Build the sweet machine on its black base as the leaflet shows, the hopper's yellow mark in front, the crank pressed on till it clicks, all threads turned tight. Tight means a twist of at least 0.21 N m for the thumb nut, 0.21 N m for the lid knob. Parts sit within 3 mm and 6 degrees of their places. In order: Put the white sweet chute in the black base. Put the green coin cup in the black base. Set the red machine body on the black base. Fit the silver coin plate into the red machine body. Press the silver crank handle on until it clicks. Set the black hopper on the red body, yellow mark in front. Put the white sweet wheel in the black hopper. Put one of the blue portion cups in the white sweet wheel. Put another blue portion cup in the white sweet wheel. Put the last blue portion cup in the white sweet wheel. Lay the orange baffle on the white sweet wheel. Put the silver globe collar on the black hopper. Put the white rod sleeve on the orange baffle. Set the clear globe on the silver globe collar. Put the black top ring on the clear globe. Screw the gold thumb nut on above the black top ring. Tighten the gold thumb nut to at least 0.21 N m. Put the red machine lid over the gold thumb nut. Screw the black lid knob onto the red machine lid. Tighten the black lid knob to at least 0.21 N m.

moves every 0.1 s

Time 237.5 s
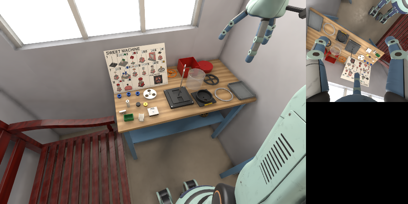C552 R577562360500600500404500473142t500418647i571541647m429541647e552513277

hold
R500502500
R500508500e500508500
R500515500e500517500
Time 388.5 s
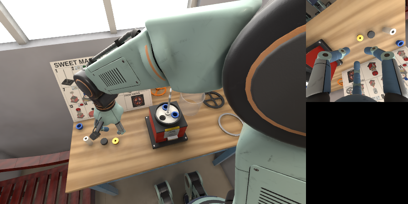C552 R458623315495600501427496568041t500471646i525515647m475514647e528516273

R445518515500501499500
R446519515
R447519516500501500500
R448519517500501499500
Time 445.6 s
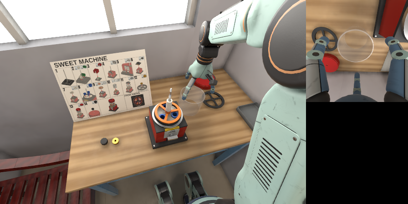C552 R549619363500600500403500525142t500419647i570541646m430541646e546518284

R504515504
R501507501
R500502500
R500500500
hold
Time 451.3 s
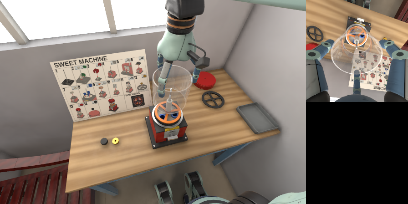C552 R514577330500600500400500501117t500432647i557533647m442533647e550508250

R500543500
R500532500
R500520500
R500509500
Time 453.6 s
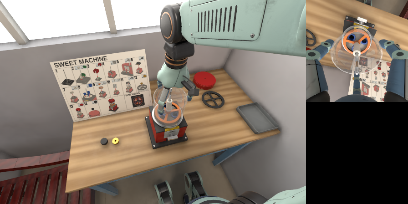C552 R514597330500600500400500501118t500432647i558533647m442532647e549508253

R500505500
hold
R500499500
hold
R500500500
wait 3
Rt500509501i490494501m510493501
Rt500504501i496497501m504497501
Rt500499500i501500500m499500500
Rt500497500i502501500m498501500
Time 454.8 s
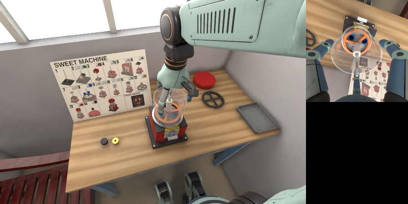C552 R514597330500600500400500501121t500430647i559533647m441533647e549508254

Rt500496500i504502500m496502500
Rt500490500i509506500m491506500
Rt500492500m493505500
Rt500496500
Rm499501500
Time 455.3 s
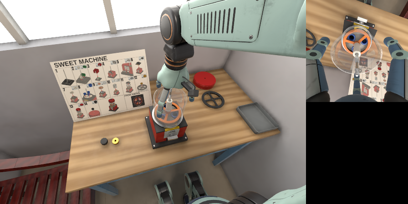C552 R514597330500600500400500501140t500421647i568539647m432538647e549508254

hold
hold
R500492500
R501481500
R511476503501499500500
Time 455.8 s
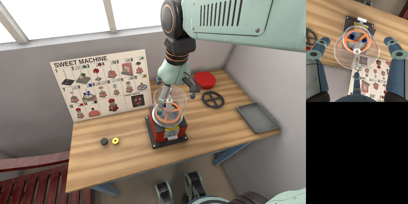C552 R515592330500600501400500501140t500422647i568539647m432539647e549508252

R525479507500498500500t500498500i502501500m498502500
R537486512500497500500t500497500
R544494516500496500500
R546503518500496499500
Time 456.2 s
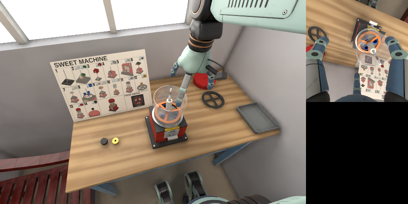C552 R532587336499600501400499496142t500419647i570540647m430540647e548508250

R547512520500496499500
R543519521500496499500
R540525522500496499500
R537529522501497499500
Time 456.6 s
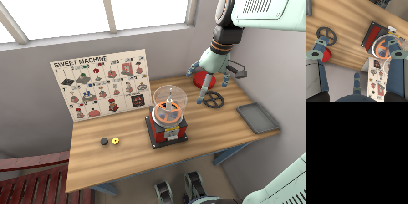C552 R550596345499600500400499490142t500419647i570540647m430540647e546509259

R535532522501497499500
R532534523500497499500
R530536524500496499500
R529538524501496499500
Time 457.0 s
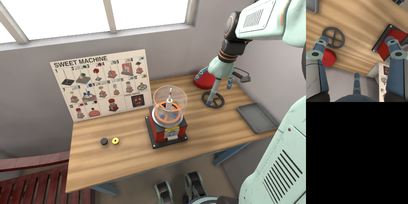C552 R562609353499600500401499486142t500419647i570540647m430540647e548513273

R528537523501497499500
R527538524500497499500
R525539524500497499500
R525540524501497499500
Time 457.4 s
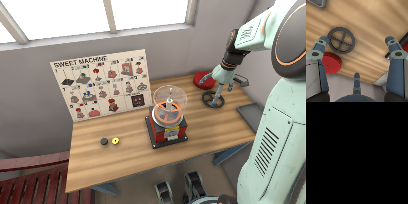C552 R576627364500600499402500481142t500419647i570540647m430540647e554521289

R524539524501497500500
R522537523501498500500
R519534521501498499500
R514526516
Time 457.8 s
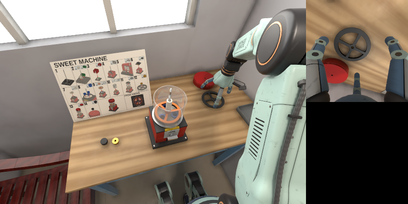C552 R585643374500600500403500477142t500419647i570540647m430540647e560531303

R510518510
R505509505500499500500
R502503502
hold
hold
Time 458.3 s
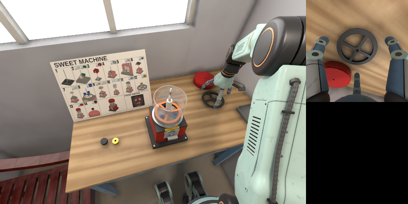C552 R587646376500600500403500476142t500419647i570540647m430540647e562535307

hold
R499507500
R498514500
R498517500
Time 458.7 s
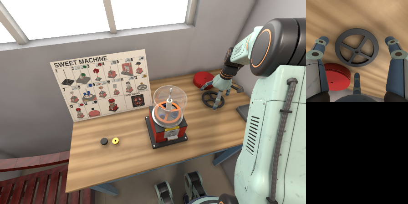C552 R586650376500600500403500476142t500419647i570540647m430540647e562536308

R499514500501500500500
R500511500
R500508500
R500505500
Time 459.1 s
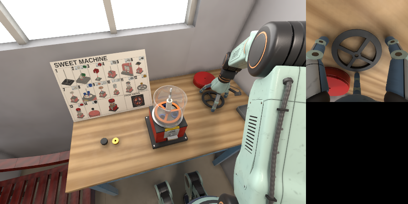C552 R586654376500600501403501476142t500419647i570540647m430540647e563538310

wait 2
Rt500505500i496498500m504498500
hold
Rt500505500i496498500m504498500
Rt500504500i496498500m503498500
Ri496498500m503498500
Rt500502500m503498500
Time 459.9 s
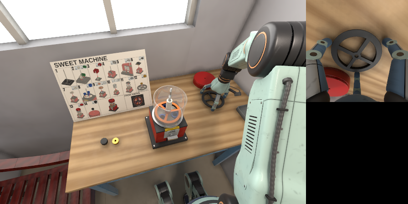C552 R586655376500600501403500476130t500427647i563537647m437537647e563538310

Rt500502500i497498500m503498500
Rt500503500i496498500m503498500
Rt500503500m503498500
Rt500503500i496498500
Rt500498500i500499500m499501500
Rt500504501i493496501m506497501
Rt500510502i486492502m514492502
Rt500516502i480488502m520488502
hold
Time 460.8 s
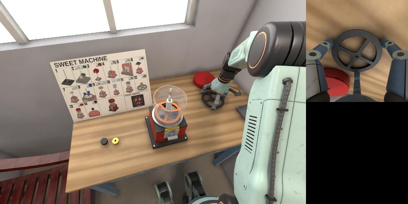C552 R586655376500600500403500476122t500430647i559534647m441534647e563538310

hold
R498489500
R495477498
R488466494
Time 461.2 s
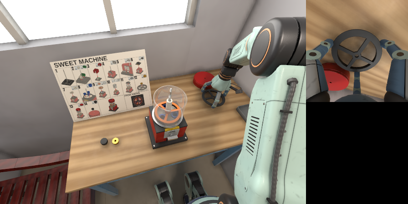C552 R585650375500600501403501476121t500430647i559534647m441534647e562536307

R481459490
R477455488
R475455486
R474455484
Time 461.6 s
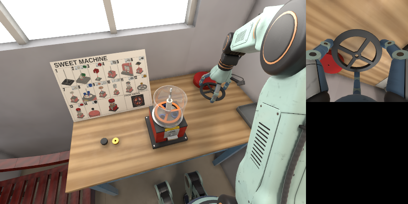C552 R576631370501600501403501476121t500430647i559534647m441534647e555525296

R474456483
R473457482
R472459482
R471459481
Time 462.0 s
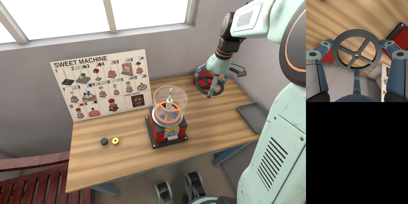C552 R563610362501600501403501476121t500430647i559534647m441534647e550517282

R470461480
R469462479
R468462478
R468464478
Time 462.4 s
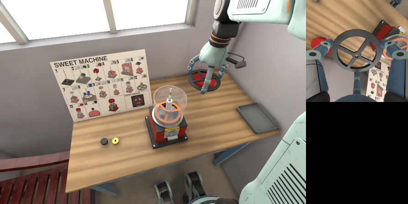C552 R549593353501600501403501476121t500430647i559534647m441534647e546512268

R466466477
R464469476
R462472475
R460477474
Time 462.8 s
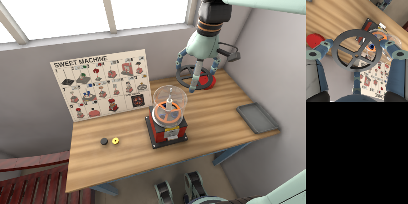C552 R533580342501600501403501476121t500430647i559534647m441534647e546509256

R459483473
R460493475
R464502479
R473507485
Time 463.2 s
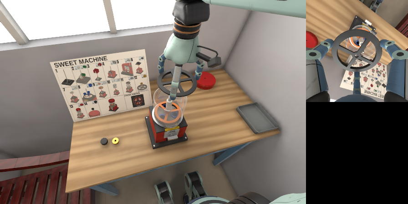C552 R517578332501600501403502476121t500430647i559534647m441534647e550508250

R483507491
R492505495
hold
hold
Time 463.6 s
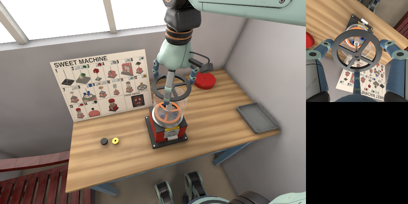C552 R514580330501600501403501476121t500430647i559534647m441534647e550508250

hold
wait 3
R500501500
R500503500500499500500
R500505501
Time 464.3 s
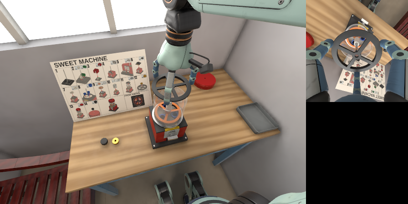C552 R514580330500600501403501475121t500430647i559534647m441534647e550508250

R500506501
R500506500499500500500i482488501m518490501
R501506500
R501506500
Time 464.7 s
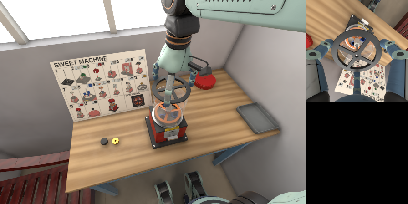C552 R514583330500600500403500475121t500430647i559533647m441534647e550508251

R500505500
R500505500
R500506500
R500506500
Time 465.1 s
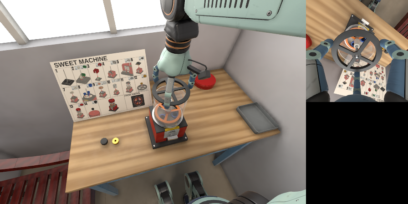C552 R514586330500600500403500475121t500430647i559533647m442534647e550508251

R500506500
R500505500
R500505500
R500506500
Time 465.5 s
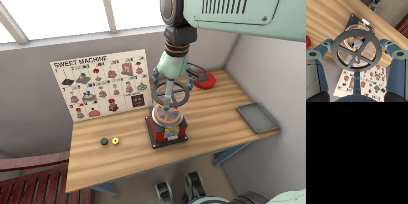C552 R514588330500600500403500475121t500430647i559533647m442534647e549508252

R500506500
R500505500500499501500
R500505500
R500505500500500500500
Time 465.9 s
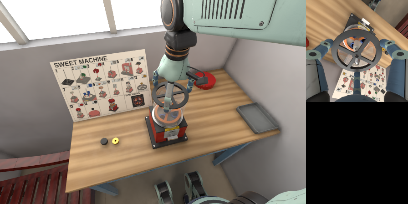C552 R514591330500600500403500474121t500430647i559533647m442534647e549508252

hold
hold
hold
R500500500
R500503500
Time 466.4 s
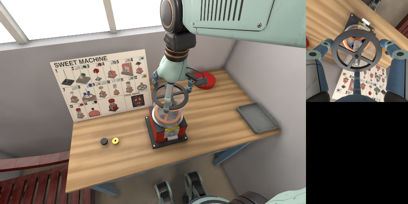C552 R514591330500600500403500475121t500430647i559533647m442534647e549508252

R501505500
R501505500t501514501i481490501m517489501
R500505500
R500506500
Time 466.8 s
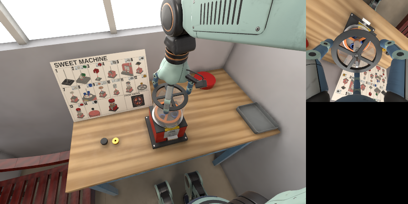C552 R514593330500600501403500475121t500430647i558533647m441534647e549508253

R500500500500500500500
hold
hold
hold
Rt501514502i483488502m517490502
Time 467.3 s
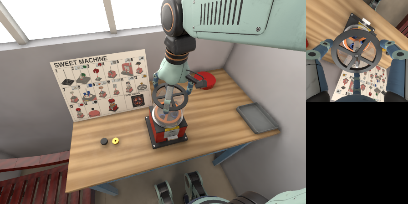C552 R514593330500600500403500475121t500430647i558534647m441533647e549508252

hold
R500499500499500499500
R500498500
R500497500498500498500
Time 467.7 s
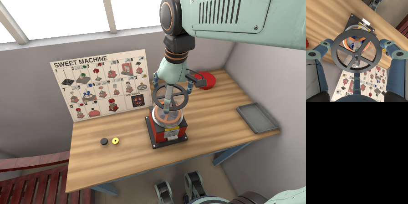C552 R514592330501600499403501475121t500429647i559533647m441533647e549508253

R500497499498499497500
R500497500
R500498500499500499500
hold
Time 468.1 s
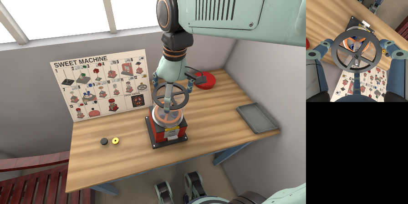C552 R514591330503600497403503474121t500430647i559533647m441534647e548508254

hold
R500501500
R500503500
R500505500
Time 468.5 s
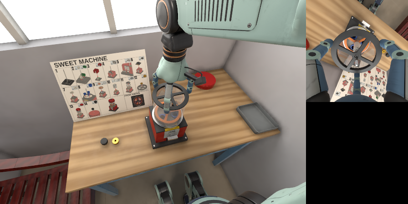C552 R514592330503600497403503474121t500429647i559533647m441534647e548508255

R500506500
R500506500
hold
R500501500
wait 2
Rt501510502i488493502m512492502
Rt500503501i496498501m503498501
Rt500499500i501501500m499501500
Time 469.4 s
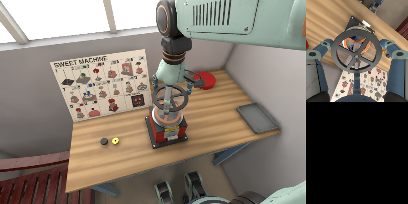C552 R514594330504600497403503474124t500428647i560534647m440534647e548509255

Rt500497500i503502500m497502500
Rt500495500i505502500m496503500
Rt500491500i509505500m491505500
Rt500494500i506504500m494504500
Rt500498500
